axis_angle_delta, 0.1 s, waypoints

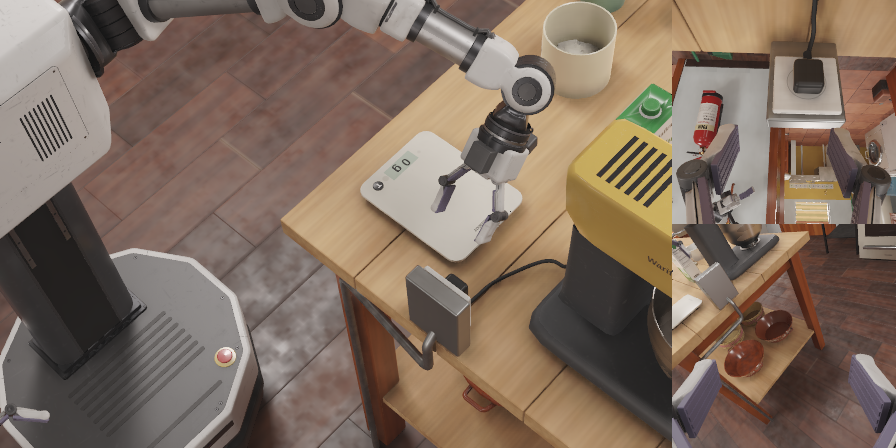R 540 -275 1099, 62 70 -36, 63 -72 -30, 96. L 681 354 1058, 0 -64 -76, 100 0 1, 70. Camera 1267 -297 2390, -45 33 -83, 71 70 -11

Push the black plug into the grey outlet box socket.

right position: 0.0 -0.1 0.0
left position: -1.7 1.3 3.0; rotation: -0.98 0.12 -0.18 2.7; gripper: 6.9
